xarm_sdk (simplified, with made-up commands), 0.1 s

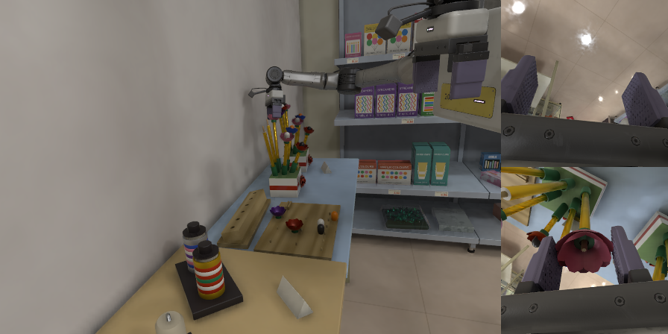R 549 -554 310, 9 30 -95, 28 -92 -27, 54. L 342 327 466, 0 0 -100, 0 -100 0, 94. Base. Camera 644 832 525, 2 -95 -30, -100 1 -9
right.set_servo_cartesian([548.8, -553.7, 309.6, -164.2, -9.8, 14.3])
right.set_gripper_position(493)
left.set_servo_cartesian([342.1, 326.9, 466.1, 180.0, 0.0, 0.0])
left.set_gripper_position(850)
base.move(0.0, 0.0, 0.0)

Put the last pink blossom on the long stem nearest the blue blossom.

right.set_servo_cartesian([548.7, -553.1, 308.5, -164.3, -9.8, 14.3])
right.set_gripper_position(481)
left.set_servo_cartesian([341.9, 327.2, 466.2, 180.0, 0.0, 0.0])
base.move(-0.2, 0.1, 0.0)
